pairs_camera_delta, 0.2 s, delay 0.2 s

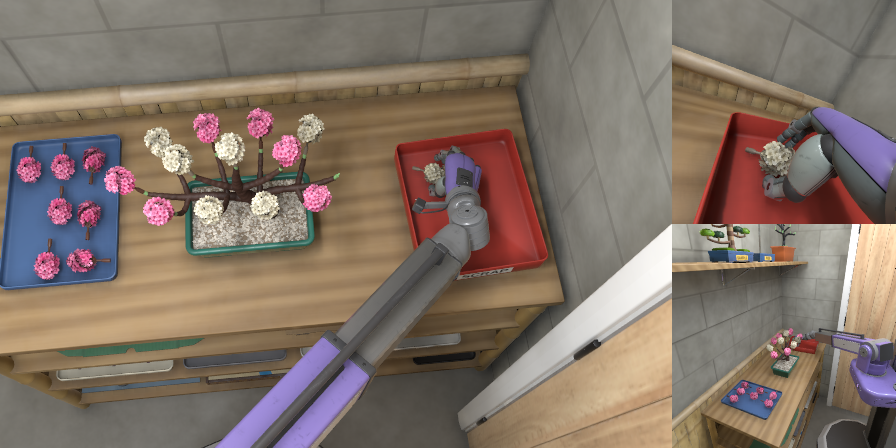R 213 -108 1437, -22 -2 97, 29 -96 4, 49, tips 16 12 122, 24 76 123, 6 76 124, -7 28 65, -17 31 57. Base. Camera 2053, 0 -39 -92

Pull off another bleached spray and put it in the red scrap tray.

position x=-1 y=-10 z=-32 rotation rx=-0.3 ry=+0.2 rz=-0.6 grip=+24 thumb thumb_x=-1 thumb_y=-10 thumb_z=+0 index index_x=+0 index_y=+14 index_z=-1 middle middle_x=+0 middle_y=+15 middle_z=-1 ring ring_x=-1 ring_y=+2 ring_z=+11 little little_x=+0 little_y=+0 little_z=+12 | base forward=+0 left=+0 turn_left=+0.0
